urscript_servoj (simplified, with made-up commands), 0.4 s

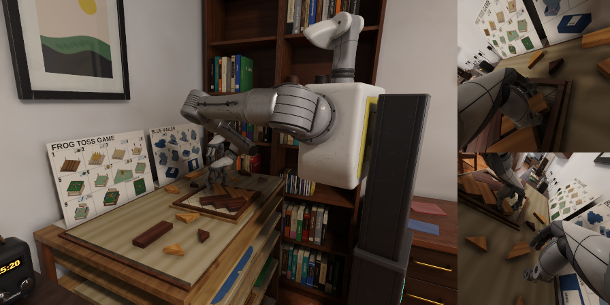R joints 83 43 -88 59 139 -61 -76, 742 -175 106, 0 4 -100, -5 100 4, 54, tips 13 16 134, 26 86 136, 7 86 135, -11 43 71. L joints 92 16 -106 100 74 -94 165, 583 -10 44, 2 3 -100, -50 -86 -4, 39, tips 14 -22 134, 25 -77 136, 7 -78 136, -11 -46 60. Torso joints 774. Base. Camera -177 790 449, 63 -74 -22, -76 -65 1
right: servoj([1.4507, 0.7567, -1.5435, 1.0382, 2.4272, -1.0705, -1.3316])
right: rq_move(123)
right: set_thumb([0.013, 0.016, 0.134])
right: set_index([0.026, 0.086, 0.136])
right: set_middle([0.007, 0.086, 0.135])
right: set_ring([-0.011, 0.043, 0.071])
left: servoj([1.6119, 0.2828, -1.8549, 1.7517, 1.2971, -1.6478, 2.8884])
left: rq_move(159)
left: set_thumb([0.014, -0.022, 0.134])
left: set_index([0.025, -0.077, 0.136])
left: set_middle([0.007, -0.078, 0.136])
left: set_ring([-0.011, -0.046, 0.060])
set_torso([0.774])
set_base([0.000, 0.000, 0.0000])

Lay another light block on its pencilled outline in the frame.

right: set_index([0.025, 0.086, 0.136])
left: servoj([1.6071, 0.2730, -1.8545, 1.7547, 1.2967, -1.6523, 2.9014])
left: rq_move(196)
left: set_thumb([0.015, -0.046, 0.128])
left: set_index([0.025, -0.065, 0.132])
left: set_middle([0.006, -0.066, 0.131])
set_base([0.000, 0.000, 0.0003])
